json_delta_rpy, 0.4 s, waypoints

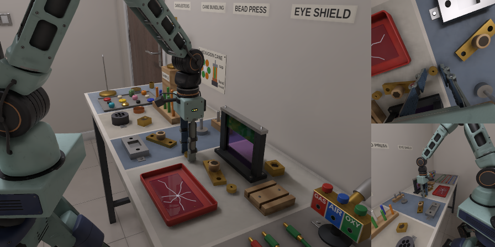R 415 170 24, 0 0 -100, -36 93 0, 42. Base. Camera 399 -592 461, 1 91 -41, 100 -2 -1

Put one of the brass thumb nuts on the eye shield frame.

{"arm": {"position": {"x": -0.1, "y": 0.1, "z": -0.2}, "rotation": {"roll": 0.2, "pitch": -0.2, "yaw": 0.3}, "grip": 0.01}, "base": {"forward": -0.1, "left": 0.0, "turn_left": 0.0}}
